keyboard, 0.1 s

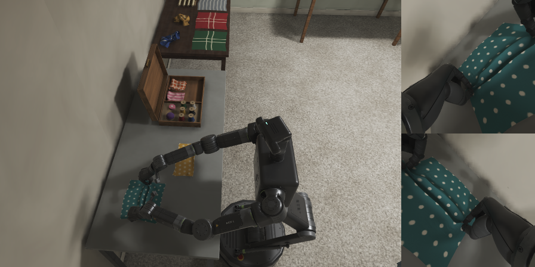R -352 1522 821, 0 100 -1, -100 0 -9, 0, tips 15 34 124, 18 46 124, 7 45 63, -10 43 56, -22 42 51. L -376 1523 613, -1 100 1, 96 1 -28, 0, tips 16 -39 122, 17 -54 123, 7 -45 63, -10 -43 56, -22 -42 51. Base. Camera 2336, -1 78 62, 100 2 0

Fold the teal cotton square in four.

L> w1 thumb 0 -1 0 index 0 2 -1
